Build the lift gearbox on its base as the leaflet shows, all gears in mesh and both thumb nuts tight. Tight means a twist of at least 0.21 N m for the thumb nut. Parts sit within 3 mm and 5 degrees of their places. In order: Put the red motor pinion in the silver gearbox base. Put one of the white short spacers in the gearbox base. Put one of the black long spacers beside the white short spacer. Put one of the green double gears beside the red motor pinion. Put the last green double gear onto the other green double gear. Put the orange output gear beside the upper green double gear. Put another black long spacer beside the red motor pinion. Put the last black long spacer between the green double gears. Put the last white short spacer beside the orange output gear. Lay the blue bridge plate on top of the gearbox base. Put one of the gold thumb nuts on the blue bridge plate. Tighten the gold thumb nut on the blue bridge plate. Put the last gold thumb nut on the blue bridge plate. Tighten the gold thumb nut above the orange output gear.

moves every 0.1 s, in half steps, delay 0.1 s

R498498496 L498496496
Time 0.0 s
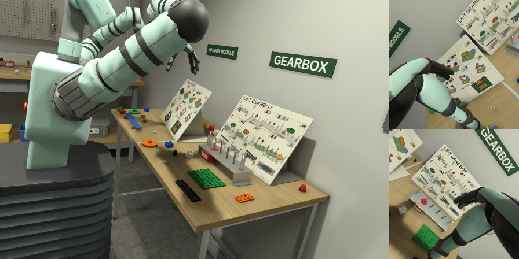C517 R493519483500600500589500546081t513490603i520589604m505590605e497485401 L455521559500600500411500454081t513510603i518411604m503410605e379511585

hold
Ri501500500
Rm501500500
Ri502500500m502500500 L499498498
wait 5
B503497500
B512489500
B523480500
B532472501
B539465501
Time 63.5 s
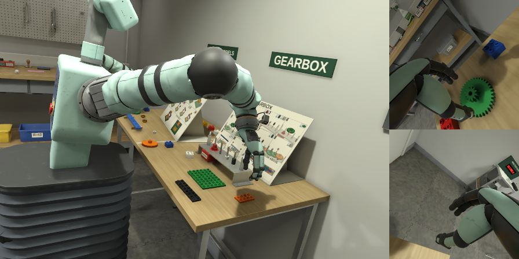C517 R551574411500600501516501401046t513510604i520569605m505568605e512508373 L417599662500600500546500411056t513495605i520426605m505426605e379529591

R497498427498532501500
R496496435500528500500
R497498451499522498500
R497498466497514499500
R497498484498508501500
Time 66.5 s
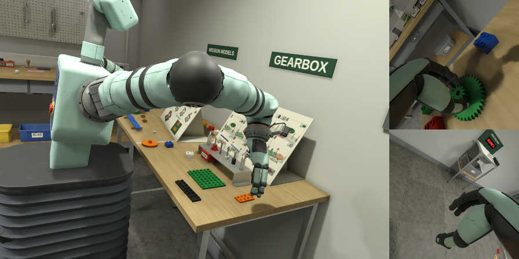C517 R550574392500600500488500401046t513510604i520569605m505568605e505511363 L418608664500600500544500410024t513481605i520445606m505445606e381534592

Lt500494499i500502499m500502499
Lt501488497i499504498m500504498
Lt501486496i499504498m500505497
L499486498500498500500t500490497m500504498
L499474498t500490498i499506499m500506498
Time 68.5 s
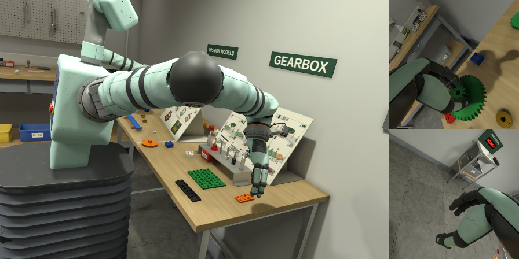C517 R550574392500600500488500401046t513510604i520569605m505568605e505511363 L431585650500600501533501406019t513479605i520447606m505446605e377523589

L569490417498522501500
L569490415498522501500m500507497
L569490415497522499500t502486496i498508497e524506509
L569490415499524498500
L568488413499526498500
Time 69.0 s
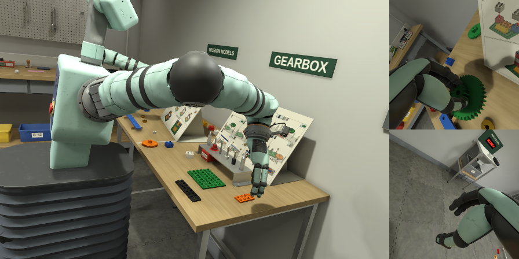C517 R550574392500600500488500401046t513510604i520569605m505568605e505511363 L450583627500600500512500401019t513478605i520447605m505446605e380523590

L565488412498526501500
L562484411498526501500
L561482412497526499500
L558480411497528499500
L554478408500530500500
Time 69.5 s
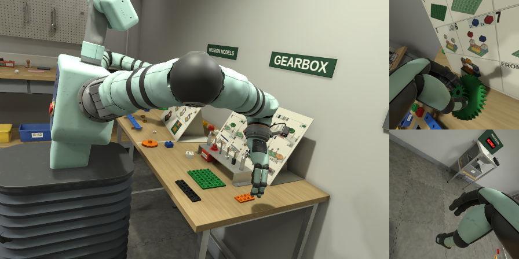C517 R550574392500600500488500401046t513510604i520569605m505568605e505511363 L468580603500600500487500401019t513478605i520447605m505446605e390527593

L552476408500530500500
L550476408497528499500
L553478409497528499500
L555480410500528500500t501488497i499507498m500506498
L555482410500528500500t501489497i499506498
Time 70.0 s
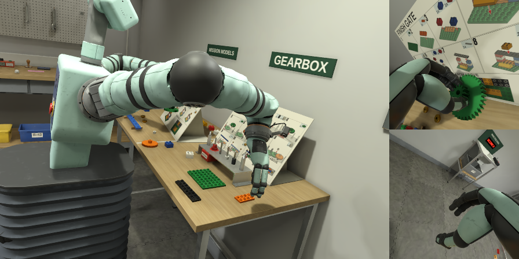C517 R550574392500600500488500401046t513510604i520569605m505568605e505511363 L484574578500600500460500408019t513478605i520447605m505446605e407530594

L555484410499526498500t501488497i499507498
L558486411499524498500t501486496
L559488413498524501500
L560488415497524499500i498508497
L561490414499522498500m500506497
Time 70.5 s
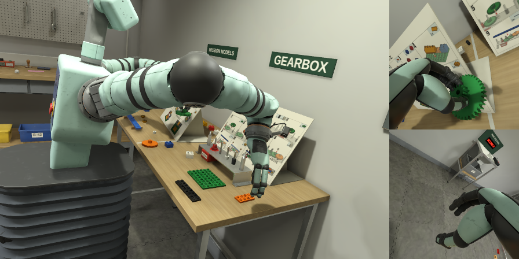C517 R550574392500600500488500401046t513510604i520569605m505568605e504511363 L500571553499600500439499421019t513478604i521447605m505447605e431531588

L561492414499522498500
L562492416499522498500e574520450
L563494418499520498500e572526442
L565496417499520498500
L566498419498520496500
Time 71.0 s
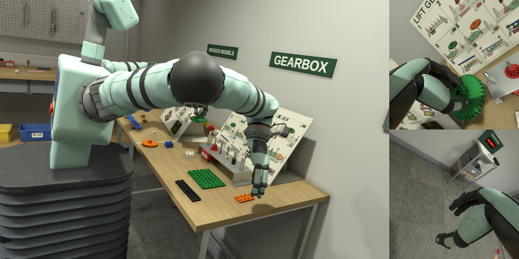C517 R550574392500600500488500401046t513510604i520569605m505568605e504511363 L519569529498600500424499435018t513478604i520447605m505447605e453533574

L568506422498518496500
L568512429498516496500
L563518440498514496500
L556524454499510498500
L543524473
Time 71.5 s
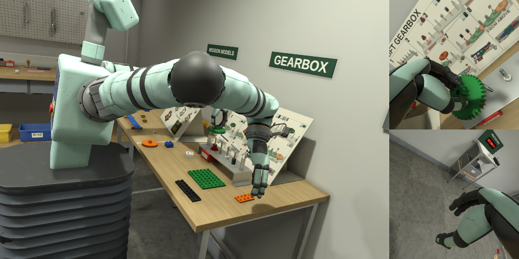C517 R550574392500600500488500401046t513510604i520569605m505568605e504511363 L538573509498600500415499447018t513478604i520447605m505447605e468539554

L528520489500502496500
L513512499
hold
Lt500491498i498506499m500504499
hold
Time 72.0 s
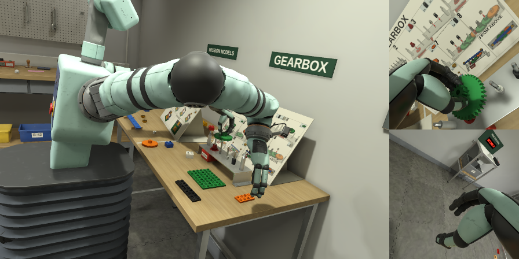C517 R550574392500600500488500401046t513510604i520569605m505568605e504511363 L543577506500600500414500449018t513478604i520447605m505447605e471542547

hold
Li499507498
L497498504
L495498504
hold
hold
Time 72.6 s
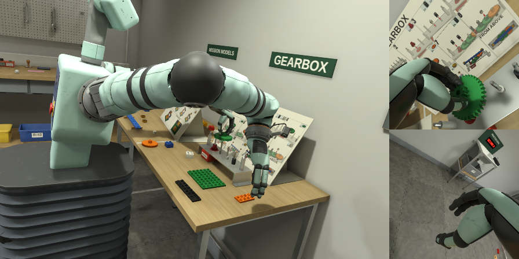C517 R550574392500600500488500401046t513510604i520569605m505568605e504511363 L543578506500600500414500448019t513478605i520447605m505447605e471543548

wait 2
L498500501500498500500
L499504503
L498506501
L496506502
L496506502
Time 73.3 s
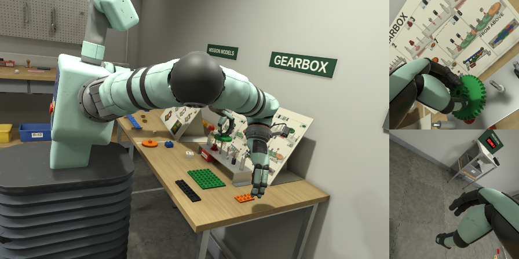C517 R550574392500600500488500401046t513510604i520569605m505568605e504511363 L544579506500600500415500448019t513478605i520447605m505447605e471543548

L496506502
L496506500
L497506499
L498508501
L496508502
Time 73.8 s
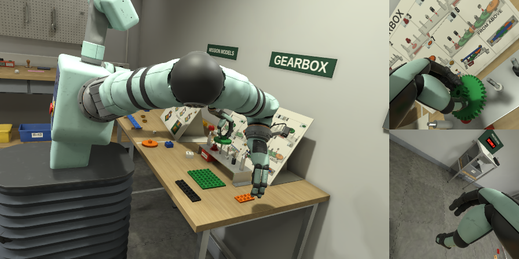C517 R550574392500600500488500401046t513510604i520569605m505568605e504511363 L544582506500600500415500448019t513478605i520447605m505447605e471545547

L496506502
L496506502
L496508502
L496508500
L497506499
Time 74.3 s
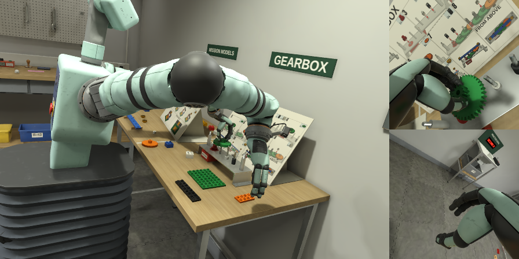C517 R550574392500600500488500401046t513510604i520569605m505568605e504511363 L544585507500600500415500448019t513478605i520447605m505447605e470547548

L498506501
L496506502
L496506502
L498508501
L498508501
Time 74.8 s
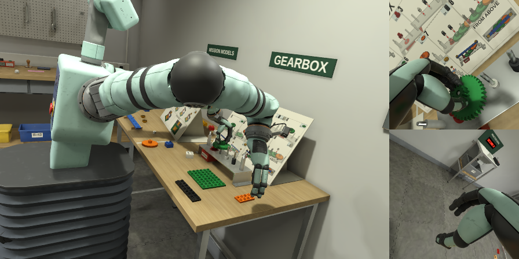C517 R550574392500600500488500401046t513510604i520569605m505568605e504511363 L544588506500600500415500448019t513478605i520447605m505447605e470548547

L496506500
L496506500t502489497
L498508501
L498508501
L496506500
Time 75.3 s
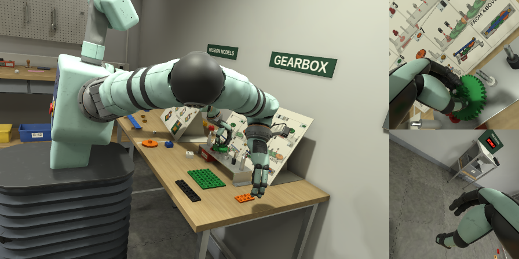C517 R550574392500600500488500401046t513510604i520569605m505568605e504511363 L544591506500600500415500448019t513479605i520447605m505447605e470550547

L496506500
L498508501
L498508501
L496506500
L496506500
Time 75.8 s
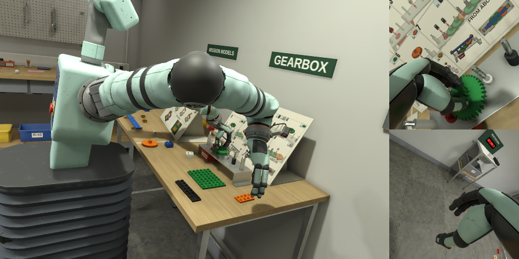C517 R550574392500600500488500401046t513510604i520569605m505568605e504511363 L544594506500600500415500448019t514479604i520447605m505447605e470552547

L498506501
L498504501
hold
hold
Lt500492498i499505498m500502499
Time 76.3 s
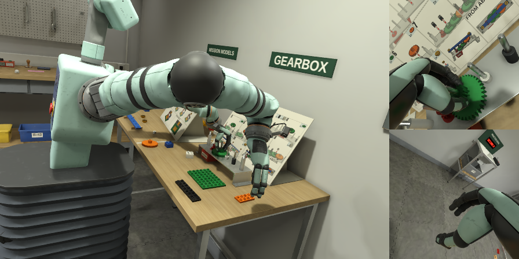C517 R550574392500600500488500401046t513510604i520569605m505568605e504511363 L544596506500600500415500448019t514479604i520447605m505447605e469553547

Lt500497500i500502500m500501500
Lt500501500i500499500m500499500
Lt500501500i500498500m500499500
L496484500t500502500i500498500m500498500
L496468502t500502500i500497500m500497500
L498450501t500505500i500493500m500492500
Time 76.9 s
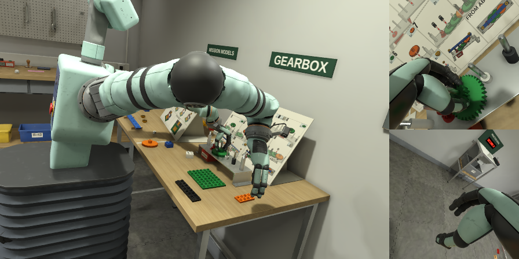C517 R550574392500600500488500401046t513510604i520569605m505568605e504511363 L544595506500600500415500448023t513481605i521445605m505446605e470552547

L496434500t500510500i499488500m500487500
L493420499t500514500i499484500m500484500
L487416495i499487500m500487500
L455432479t500506500
L425456462
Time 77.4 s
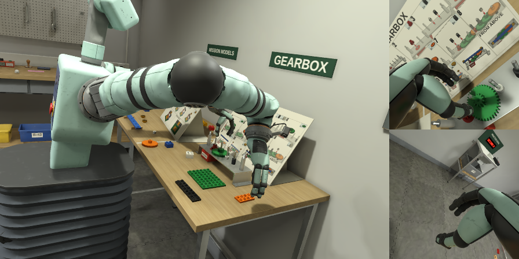C517 R550574392500600500488500401046t513510604i520569605m505568605e504511363 L543577506500600500415500448052t513493605i520429606m505429605e471543548

L418472461
L426484464
L443488472
L459492479
L478496490
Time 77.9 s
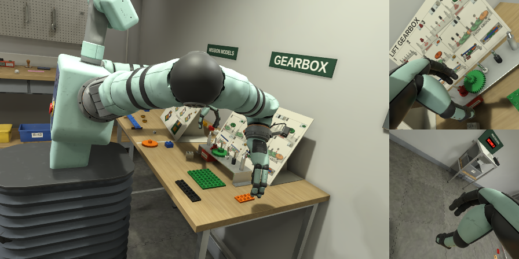C517 R550574392500600500488500401046t513510604i520569605m505568605e504511363 L524570496501600500415501448057t513495605i520426606m505426605e470533551

hold
hold
hold
B500504500
B500512500
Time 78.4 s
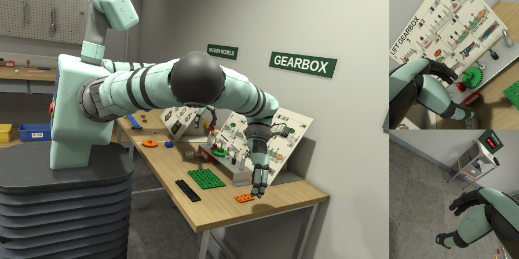C517 R550574392500600500488500401046t513510604i520569605m505568605e505511363 L522569495500600500415500448057t513495605i520426606m505426605e470532550

B501519500
B502527500
B502535500
B502541500
B503547500
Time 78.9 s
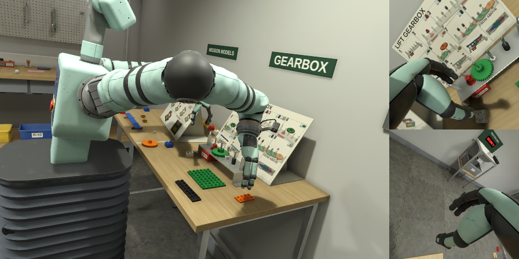C517 R545574403500600500488500401046t513510604i520569605m505568605e499511375 L517569506500600500415500448057t513495605i520426606m505426605e464532562

B503553500
B503557500
L495496503 B503562500
B504565500
B504567500
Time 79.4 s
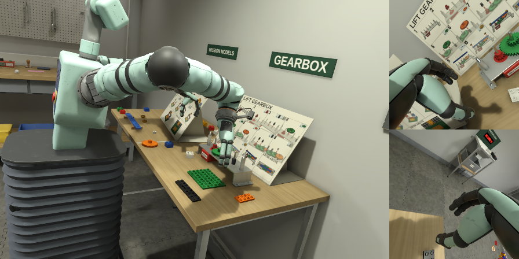C517 R533574431500600500488500401046t513510604i520569605m505568605e487511402 L504569533500600500415500448057t513495605i520426606m505426605e452531589

B504568500
B504569500
B504569500
B503567500
B503565500
